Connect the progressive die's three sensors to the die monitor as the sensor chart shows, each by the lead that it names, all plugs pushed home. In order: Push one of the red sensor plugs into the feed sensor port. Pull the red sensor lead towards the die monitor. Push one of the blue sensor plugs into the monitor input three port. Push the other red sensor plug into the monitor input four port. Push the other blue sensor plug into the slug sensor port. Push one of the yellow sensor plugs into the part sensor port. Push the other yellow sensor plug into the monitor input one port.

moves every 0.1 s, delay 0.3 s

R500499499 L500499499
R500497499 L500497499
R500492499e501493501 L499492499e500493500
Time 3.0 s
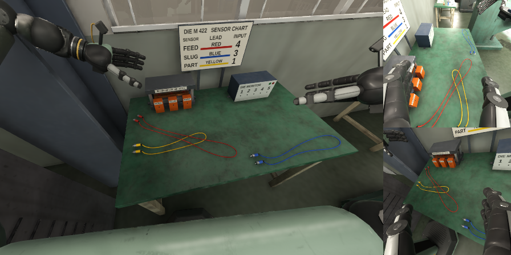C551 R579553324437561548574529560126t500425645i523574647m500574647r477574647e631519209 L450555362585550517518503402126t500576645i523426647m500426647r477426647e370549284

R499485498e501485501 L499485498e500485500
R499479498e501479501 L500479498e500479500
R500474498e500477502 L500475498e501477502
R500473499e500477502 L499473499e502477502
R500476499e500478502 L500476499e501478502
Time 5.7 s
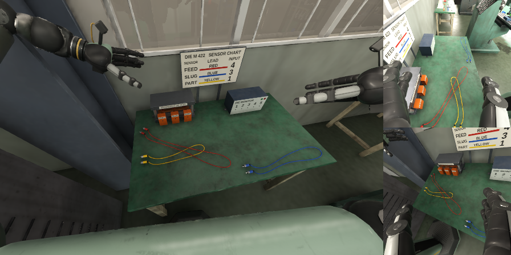C551 R579553324437561548574529560126t500425645i523574647m500574647r477574647e631518209 L450555362585550517518503402126t500576645i523410639m500426647r477410639e370549284

Li500498498r500498498
B500499500
B501493500
B503482500
B506469500
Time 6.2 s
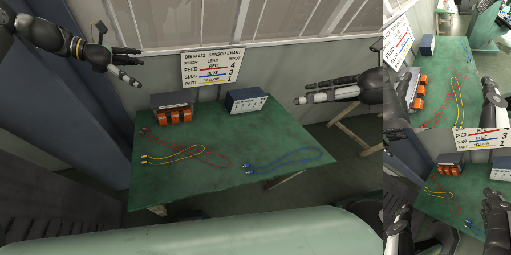C551 R579553324437561548574529560126t500425645i523574647m500574647r477574647e631518209 L450555362585550517518503402126t500576645i523398629m500426647r477398629e370549284

B508458499
B509449499
B510443499
B511439499
B511438499
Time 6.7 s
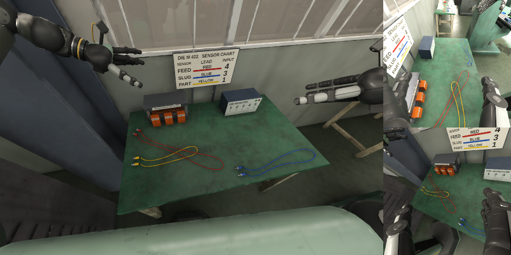C551 R580552325438562548575529560126t500425645i523574647m500574647r477574647e633518210 L451555362585550517518503402126t500576645i523398629m500426647r477398629e372549285

R499499498 B511440499
B510442499
B509449499
B508457500
B506467500
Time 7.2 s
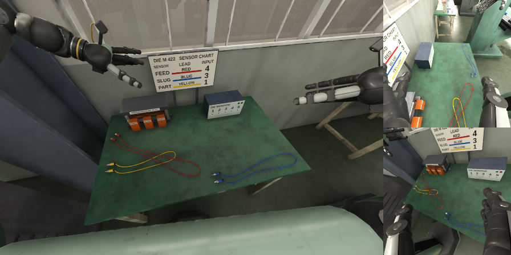C551 R579553324437561548574529560126t500425645i523574647m500574647r477574647e627518208 L450555362585550517518503402126t500576645i523398629m500426647r477398629e366549283

B504479500
B502491500
hold
hold
hold
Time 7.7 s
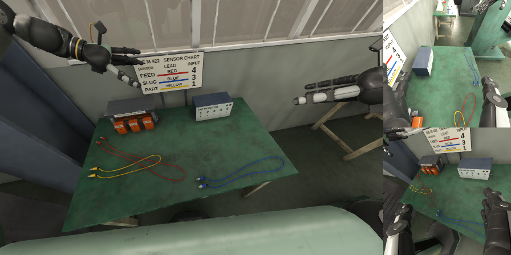C551 R578553324437561548574530560126t500425645i523574647m500574647r477574647e628518208 L449555362585551517518503402126t500576645i523398629m500426647r477398629e367549283

hold
hold
hold
hold
hold
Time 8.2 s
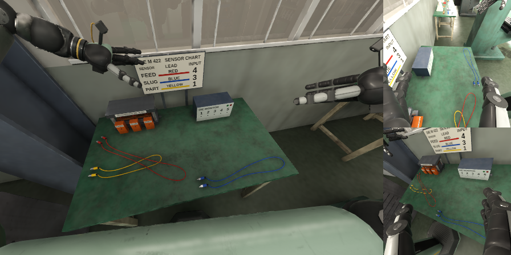C551 R579553324437561548575529560126t500425645i523574647m500574647r477574647e631518209 L450555362585550517518503402126t500576645i523398629m500426647r477398629e370549284

Lt500499500m500502500
Lt500495500m500505500
L500500499t500492500m500508500e499497499
Lt500490500m500509500
Lt500490500m500510500
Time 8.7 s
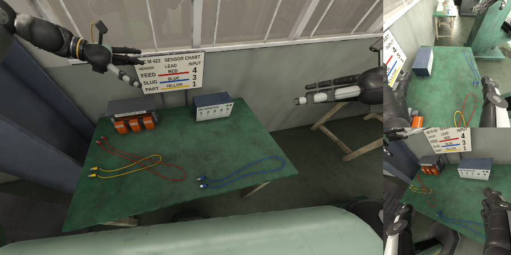C551 R579553324437561548574529560126t500425645i523574647m500574647r477574647e631518209 L450555362585550517518503402126t500575645i523398629m500427647r477398629e370549284

L500499498t500491500m500510500
Lt500493500m500511500
Lt500494500m500511500
Lt500494499m500511500
Lt500493499m500510498
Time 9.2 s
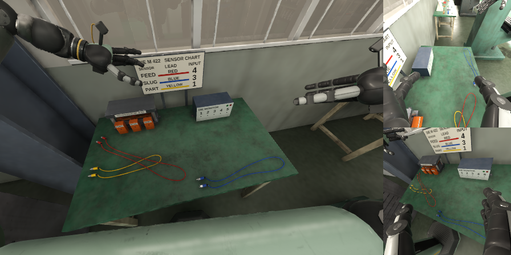C551 R579553324437561548574529560126t500425645i523574647m500574647r477574647e631518209 L450555362585550517518503402104t500562646i523398629m500441647r477398629e369548284

Lt500493499m500504500
Lt500492500m500503499
Lt500493499
Lt500495501i500502502m500514498r500502502
Lt500502500i500499500m500501500r500499500
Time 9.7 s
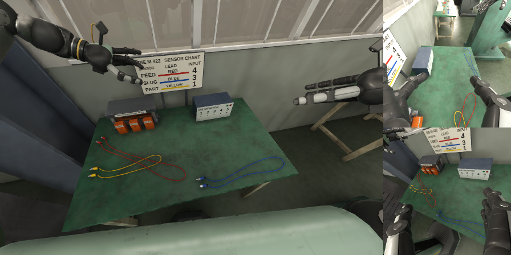C551 R579553324437561548574529560126t500425645i523574647m500574647r477574647e631518209 L450555362585550517518503402079t500552645i523398629m500455646r477398629e369548284

Lt500499500m500498500
Lt500497499i500499500m500496500r500499500
Lt500486499i500504503m500517497r500504503
Lt500499500i500501501m500498500r500501501
Lt500499500m500498500
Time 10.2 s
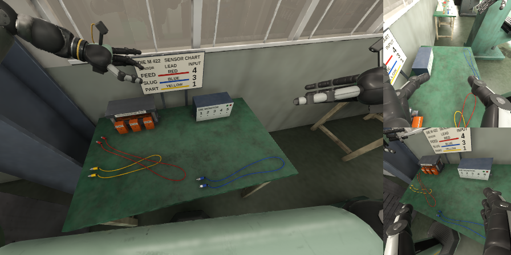C551 R579553324437561548574529560126t500425645i523574647m500574647r477574647e631518209 L450555362585550517518503402071t500548645i523397629m500459645r477397629e369548284

Lt500503499i500496496m500490501r500496496
Li500498498r500498498
Li500498498r500498498
Li500497497r500497497
Lm500499500
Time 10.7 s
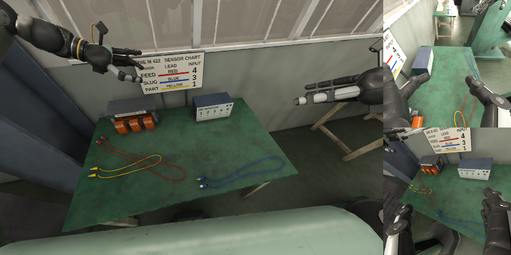C551 R579553324437561548574529560126t500425645i523574647m500574647r477574647e631518209 L450555362585550517518503402065t500543645i523399630m500461645r477399630e369548284

hold
L500499497
hold
L499499498
L499499499
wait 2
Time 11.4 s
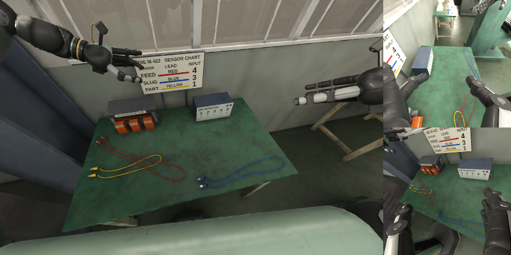C551 R579553324437561548574529560126t500425645i523574647m500574647r477574647e631518209 L450555362585550517518503402069t500544644i523400631m500457645r477400631e369548283

L500501501501500500500
L499503505503500499500
L498507510505500499500
L497511515508499499500
L497515519510498499500
L495518523512498499500
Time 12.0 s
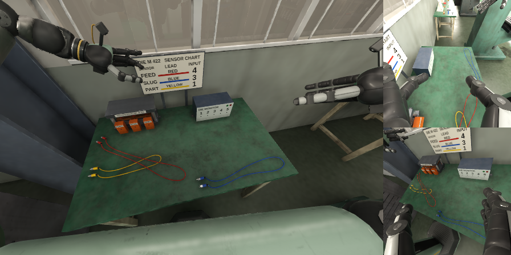C551 R579553324437561548574529560126t500425645i523574647m500574647r477574647e631518209 L450556363585550518518505402069t500544644i523400631m500457645r477400631e369549284

L492522527514497499500
L490527531515496500500e503523500
L486532533517494501500e502527499
L483537535518493502500e502527496
L477542535519491504500e501527494
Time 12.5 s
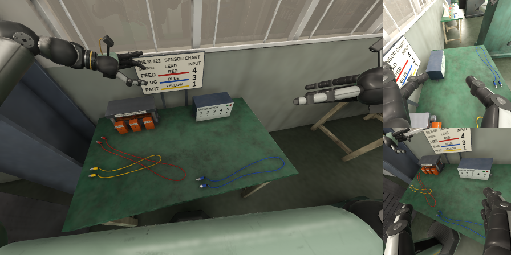C551 R579553324437561548574529560126t500425645i523574647m500574647r477574647e631518209 L448564374585544528520521404069t500544644i523400631m500457645r477400631e369555283

L472548534519489507500e502530492
L466553532519487510500e502531490
L460560528518486512500e502532487
L453566522517484515500e502533485
L446572516515483519500e503533482
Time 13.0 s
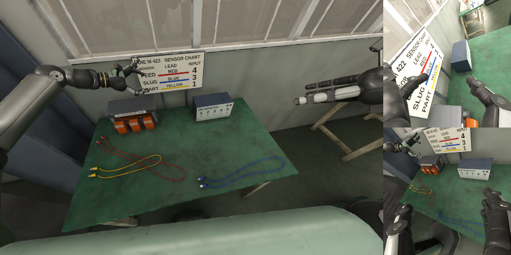C551 R579553324437561548574529560126t500425645i523574647m500574647r477574647e631518209 L437587395576535554530555422069t500544644i523400631m500457645r477400631e371570281

L441575507512483522500e504532480
L436577498509481523500e505532478
L436566497506474516500
L440561501501464501500t500511501
R495501506 L499504504499501499500t500522501e500499501
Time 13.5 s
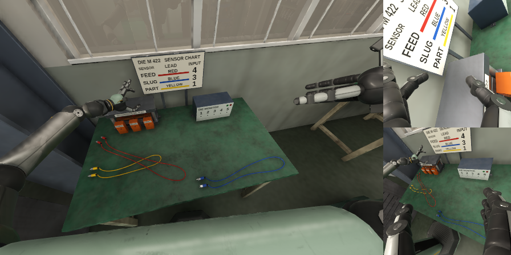C551 R579553324437561548575529560126t500425645i523574647m500574647r477574647e631518209 L410624407546535582524583450069t500544644i523400631m500457645r477400631e372587273

L511505507500516504500t500529501 B501500501
Lt500526500
Lt500512500
L500511495503500502500t500512500
Lt500513500
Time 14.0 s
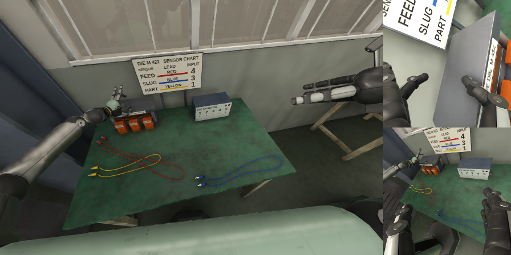C550 R578553325437561548574529560126t500425645i523574647m500574647r477574647e630518212 L396629410526535590526587459062t500537643i523400631m500457645r477400631e371591271

L501509496t500514500
L501506494t500515500
L502500490t500516500
L503494486t500517500
L505488478t500517499
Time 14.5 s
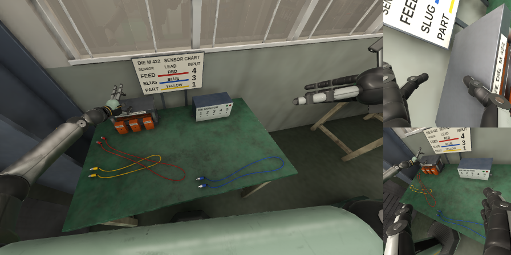C551 R579553325437561548574529560126t500425645i523574647m500574647r477574647e630519210 L396628410526534591525588460064t500539643i523400631m500457645r477400631e372591270

L507485471
L506487468500499499500t500507499
R500499499 L504491466499496498500t500495500
L500496469498492497500t500490501
L495499475498489496500t500490501
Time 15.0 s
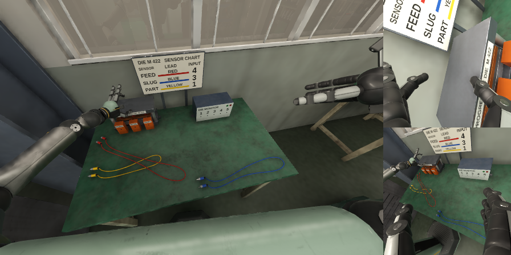C551 R579553324437561548574529560126t500425645i523574647m500574647r477574647e631518209 L399624400526534591524589460079t500554643i523400631m500457645r477400631e367589261

L491503480497486495500t500493501
L489505483496484494500t500496500
L488505485496483494500e497497494
L488506485496483494500
L487505486496483494500
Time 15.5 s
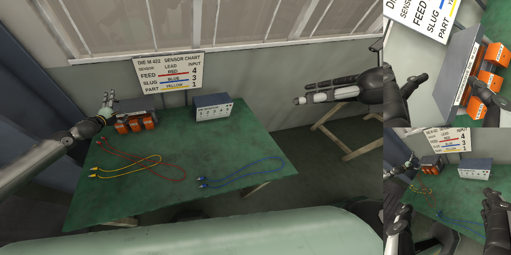C551 R579553324437561548574529560126t500425645i523574647m500574647r477574647e631518210 L397622386512536592536585462072t500547644i523400631m500457645r477400631e361585248

L487506487496483494500
L487507488497482494500
L487508488498482494500
L487507489498483493500
L487507490499483493500
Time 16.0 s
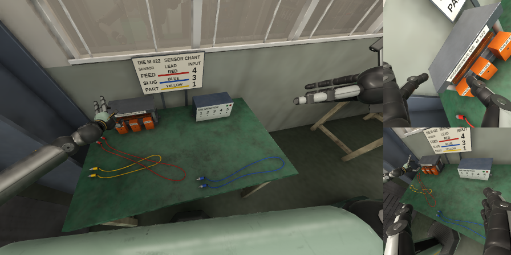C551 R579553324437561548574529560126t500425645i523574647m500574647r477574647e631518210 L390626378487543589557577471070t500545643i523400631m500457645r477400631e360585246

L486508490499483493500
L486509491500483493500
L485509492500482493500
L486510492500482493500
L485509493501483494500
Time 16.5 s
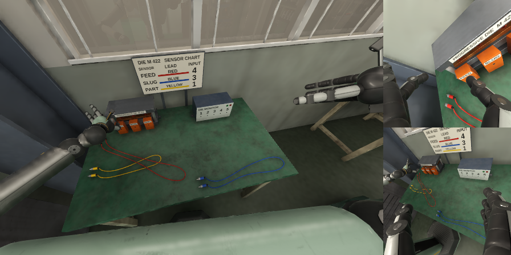C551 R579553324437561548574529560126t500425645i523574647m500574647r477574647e631518210 L382630373465549580573567490070t500545643i523400631m500457645r477400631e363590246

L485509493502483494500e508509507
L485510494502482493500e508509508
L485510495502482493500
L485511496503483494500
L484511497504483494500
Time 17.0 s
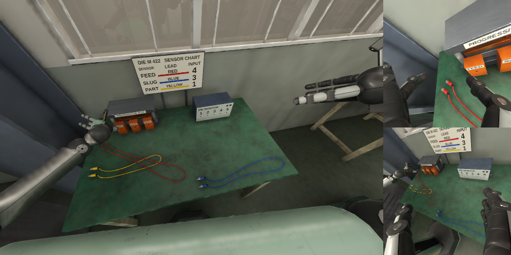C551 R579553324437561548575529560126t500425645i523574647m500574647r477574647e631518209 L374636369449553568580558514070t500545643i523400631m500457645r477400631e368597248

L484512497504483494500
L485512497504483495500
L484512498505482495500
L483512499505483495500
L483513500505483496500
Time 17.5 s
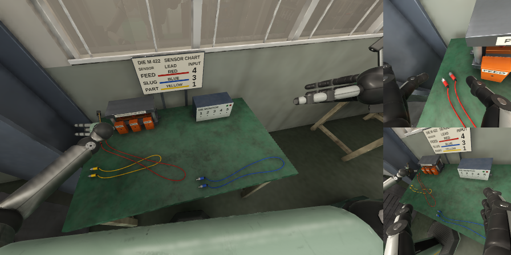C551 R579553324437561548575529560126t500425645i523574647m500574647r477574647e631518209 L364643366436558550576545546070t500545643i523400631m500457645r477400631e372602252

L483514500506483496500
L484514501506483496500
L484514501506483496500
L487516501506483497500
L490519501506483498500
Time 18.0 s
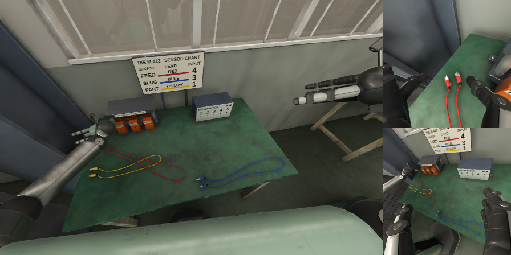C551 R579553324437561548575529560126t500425645i523574647m500574647r477574647e631518209 L356650366427559535562534571070t500545643i523400631m500457645r477400631e378605260

L494520501506484498500
L497518500506487498500
L499513500504491499500
L499508499503494499500e514504511
L500504499
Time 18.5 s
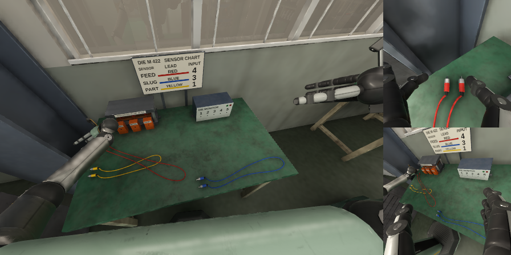C551 R579553324437561548575529560126t500425645i523574647m500574647r477574647e631518209 L348661366423561515534520592070t500545643i523400631m500457645r477400631e387607270

L501502499500499500500
L499499499
hold
hold
hold
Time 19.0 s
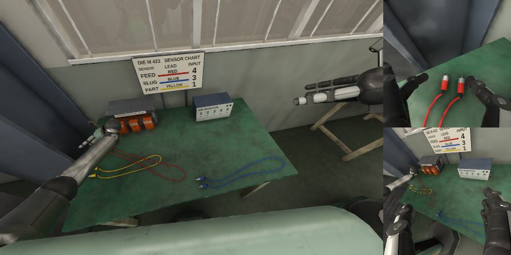C551 R579553324437561548575529560126t500425645i523574647m500574647r477574647e631518209 L348666366422562510525516596070t500545643i523400631m500457645r477400631e392609275

L499500494501502500500
L497500487501503500500
L494500481501505499500
L494501479502506499500
L495505483502504499500
L497509491
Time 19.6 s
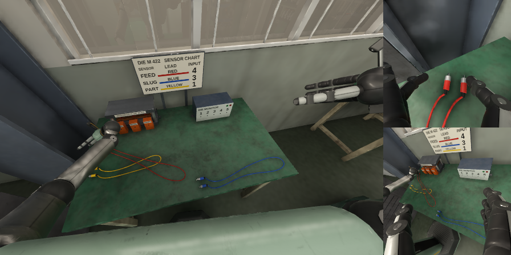C551 R579553324437561548574529560126t500425645i523574647m500574647r477574647e631518209 L347666364422562512527515595070t500545643i523400631m500457645r477400631e390610271

L500511497500501500500
L501510499
L500507499
L499504499
L500502499
